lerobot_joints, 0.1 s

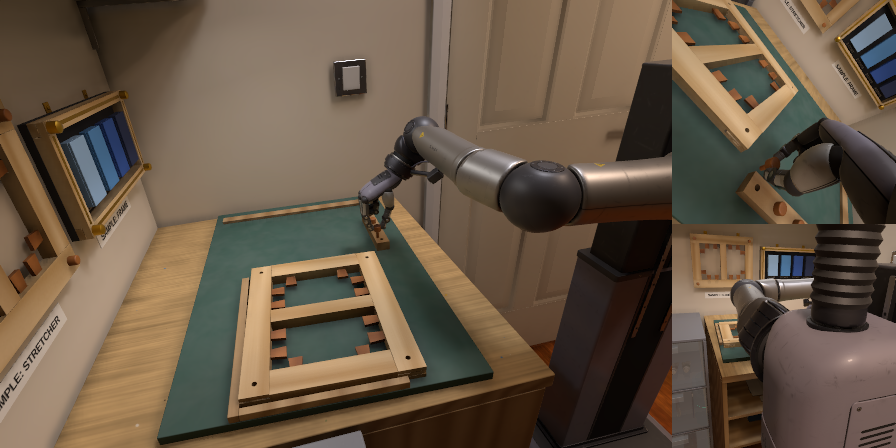R joints 127 86 -130 91 -55 90 95, -225 -578 80, 0 0 -100, -3 -100 0, 4, tips 13 26 104, 13 50 106, 6 37 56, -8 35 49. Torso joints 714. Base. Camera 437 -761 449, -88 13 -46, 19 98 -8
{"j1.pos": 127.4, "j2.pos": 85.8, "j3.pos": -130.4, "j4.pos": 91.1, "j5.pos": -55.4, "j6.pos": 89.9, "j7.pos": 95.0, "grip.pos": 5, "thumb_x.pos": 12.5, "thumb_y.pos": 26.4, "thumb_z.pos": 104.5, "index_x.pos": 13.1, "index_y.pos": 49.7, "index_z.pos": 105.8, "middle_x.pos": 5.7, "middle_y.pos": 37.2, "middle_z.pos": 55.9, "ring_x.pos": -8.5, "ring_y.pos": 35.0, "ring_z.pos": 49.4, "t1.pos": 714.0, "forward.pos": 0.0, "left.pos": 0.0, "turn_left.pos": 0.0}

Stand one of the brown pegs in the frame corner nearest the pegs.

{"j1.pos": 119.9, "j2.pos": 78.6, "j3.pos": -119.4, "j4.pos": 91.8, "j5.pos": -59.0, "j6.pos": 83.7, "j7.pos": 97.8, "grip.pos": 0, "thumb_x.pos": 12.9, "thumb_y.pos": 31.2, "thumb_z.pos": 103.4, "index_x.pos": 13.4, "index_y.pos": 44.7, "index_z.pos": 104.4, "middle_x.pos": 5.7, "middle_y.pos": 37.3, "middle_z.pos": 55.8, "ring_x.pos": -8.5, "ring_y.pos": 34.9, "ring_z.pos": 49.6, "t1.pos": 715.0, "forward.pos": 0.0, "left.pos": -0.2, "turn_left.pos": 0.0}
